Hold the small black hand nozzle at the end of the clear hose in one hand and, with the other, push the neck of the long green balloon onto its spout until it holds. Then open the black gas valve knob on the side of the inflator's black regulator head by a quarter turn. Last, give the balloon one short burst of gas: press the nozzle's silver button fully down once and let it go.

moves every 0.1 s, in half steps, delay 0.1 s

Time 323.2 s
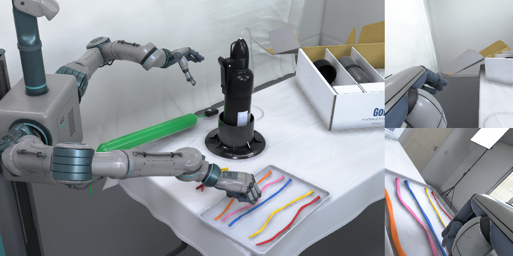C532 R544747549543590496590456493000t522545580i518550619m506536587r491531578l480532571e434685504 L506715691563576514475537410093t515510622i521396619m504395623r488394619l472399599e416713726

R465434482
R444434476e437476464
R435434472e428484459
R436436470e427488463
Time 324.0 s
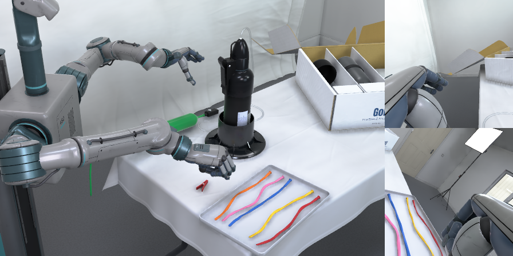C532 R521717538544590497589456493000t522545580i518549619m506536587r491531578l480532571e405678490 L506715691563576514475537410093t515510622i521396619m504395623r488394619l472399599e416713726

R463462484e462518481
R488488492
hold
hold
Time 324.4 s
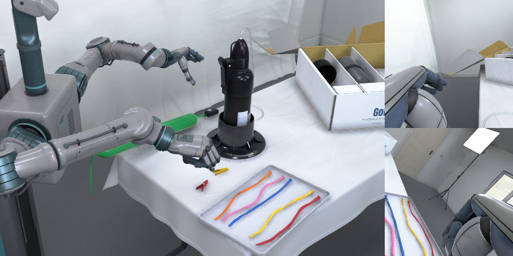C532 R514710535544590497590456493000t522545580i518549619m506536587r491531578l480532571e400680488 L506715691563576514475537410093t515510622i521396619m504395623r488394619l472399599e416713726

R500500500i500501500
Rt499501504i499508502m500502503r500500501
Rt497490526i498525504m499512518r499504515l500501505
Rt495466540i500541502m498539534r497523535l497512523
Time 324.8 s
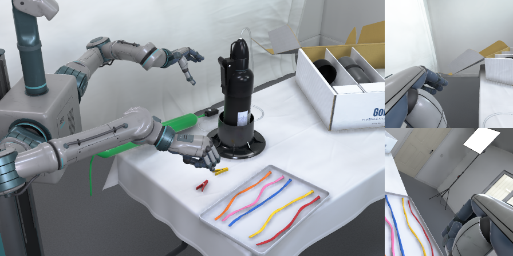C532 R514710535544590497590456493000t521545582i517554620m506537588r491531579l480532571e400680488 L506715691563576514475537410093t515510622i521396619m504395623r488394619l472399599e416713726

Rt494448536i503540499m498560532r496556542l493539534
Rt496456519i502530496m499556518r497561529l493558525
Ri504517496r499546510l496555507
Rt499488500m500515500r500524498l497535494
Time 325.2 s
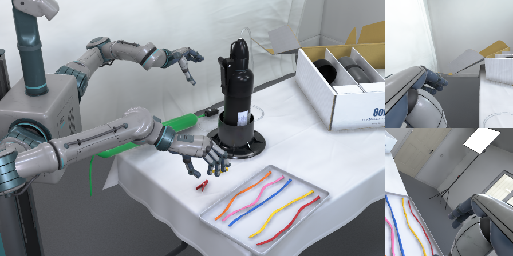C532 R515710535543590497590456493085t515498623i519598620m504596623r487586623l473576606e400680488 L506715691563576514475537410093t515510622i521396619m504395623r488394619l472399599e416713726

Rt500494499m500505500r500513496
Rr500509497l499507497
hold
hold
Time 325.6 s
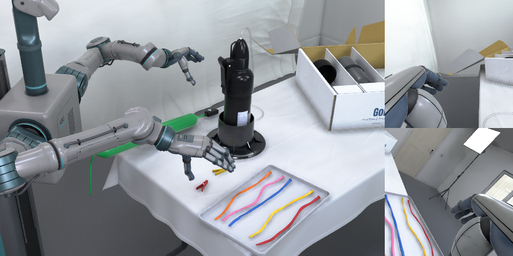C532 R514710535543590497590456493093t515490622i521604619m504605623r487604620l471601599e400680488 L506715691563576514475537410093t515510622i521396619m504395623r488394619l472399599e416713726

hold
hold
hold
hold
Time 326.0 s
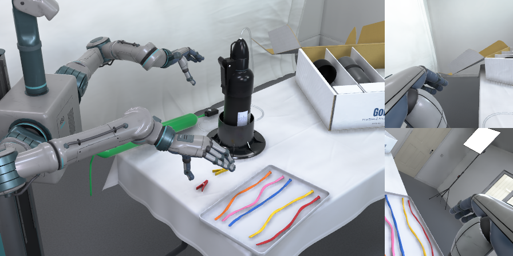C532 R514710535543590497590456493093t515490622i521604619m504605623r487605619l471601598e400680488 L506715691563576514475537410093t515510622i521396619m504395623r488394619l472399599e416713726

hold
hold
hold
hold
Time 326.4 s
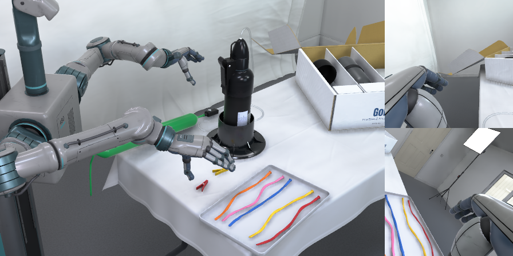C532 R514710535543590497590456493093t515490622i521604619m504605623r487605619l471601598e400680488 L506715691563576514475537410093t515510622i521396619m504395623r488394619l472399599e416713726

done
